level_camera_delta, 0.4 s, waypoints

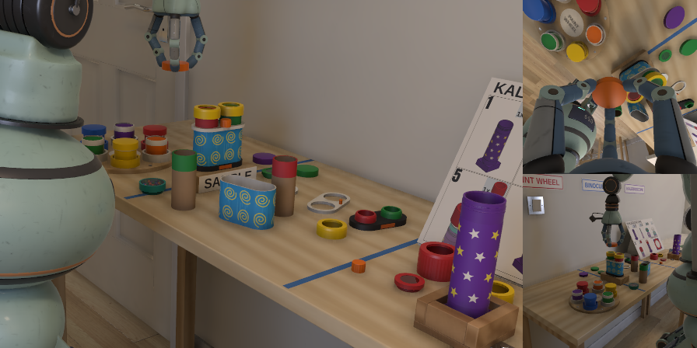R -153 223 1388, 1 100 0, 89 -1 -45, 44, tips 0 -30 145, 25 15 145, -27 16 146. Base. Camera 451, 2 30 95, 100 -6 0

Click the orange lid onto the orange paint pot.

R462550564501500501485t500532484i463478474m538477475 B500500500
